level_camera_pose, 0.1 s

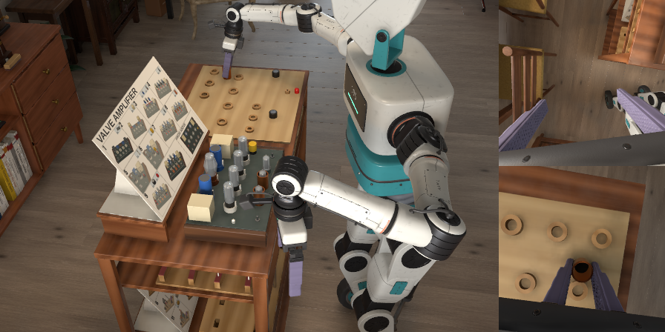R -139 1197 1977, -20 98 4, 18 0 98, 32. L 46 985 817, 0 100 0, -13 0 99, 128. Base. Camera 1233, -3 65 76, 100 4 0
R465799744480598504518500598032 L511746454500600500487500599128 B500500500

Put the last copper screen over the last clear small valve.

R465798744480598504518500598000
